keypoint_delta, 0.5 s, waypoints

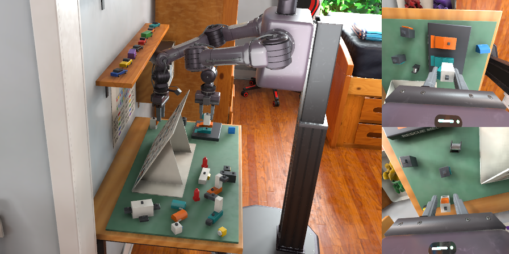R -107 879 1861, 0 100 0, -26 0 -97, 40. L 110 848 1817, 0 100 0, 99 0 -17, 38. Base. Camera 954, 2 45 89, 100 -4 0

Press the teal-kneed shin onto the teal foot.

R500500500500500500501500500 L501509500494501501505501498 B500500500
